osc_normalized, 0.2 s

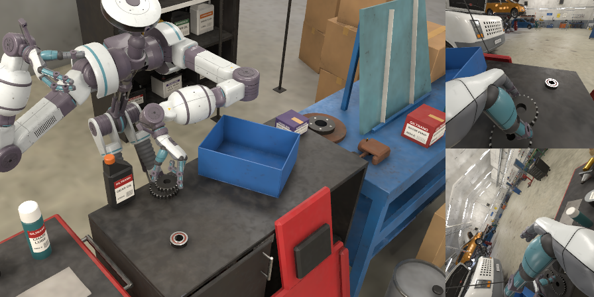R 410 -428 505, 70 71 -4, 68 -69 -25, 119, tips 21 -14 152, 30 130 154, 6 130 155. L 653 -250 84, 26 -44 -86, -86 -50 0, 59, tips 22 -2 155, 21 -107 158, 8 -56 79. Camera 1730 -1017 1217, -58 56 -60, 68 74 3

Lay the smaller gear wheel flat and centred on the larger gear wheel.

[0.000, 0.000, 0.000, 0.000, 0.000, 0.000, -1.00, 0.000, 0.000, 0.000, 0.000, 0.000, 0.000, 0.000, 0.000, 0.000, -0.144, 0.069, -0.099, 0.025, 0.011, -0.021, 0.26, 0.000, 0.000, 0.000, 0.000, 0.000, 0.000, 0.000, 0.000, 0.000]
